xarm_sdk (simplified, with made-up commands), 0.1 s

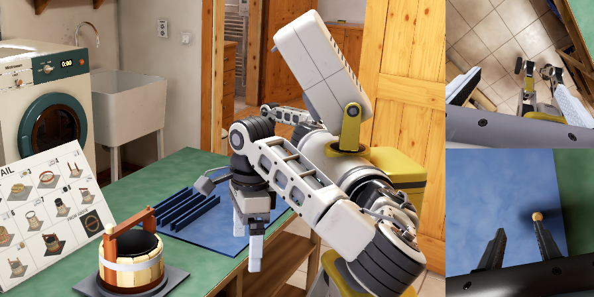R 50 -757 912, 19 -16 -97, -67 -75 -1, 42. L 329 248 1151, 0 0 -100, 0 -100 0, 110. Base. Camera 537 1050 1638, -18 -92 -34, -98 19 2
right.set_servo_cartesian([49.6, -756.7, 911.9, -179.7, -14.1, -41.9])
right.set_gripper_position(325)
left.set_servo_cartesian([329.4, 247.6, 1151.3, 179.9, -0.1, 0.1])
left.set_gripper_position(850)
base.move(0.0, 0.0, 0.0)

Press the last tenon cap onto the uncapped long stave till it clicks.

right.set_servo_cartesian([32.7, -780.6, 893.6, -180.0, -14.8, -42.0])
right.set_gripper_position(336)
left.set_servo_cartesian([329.7, 247.3, 1150.8, 180.0, 0.0, 0.1])
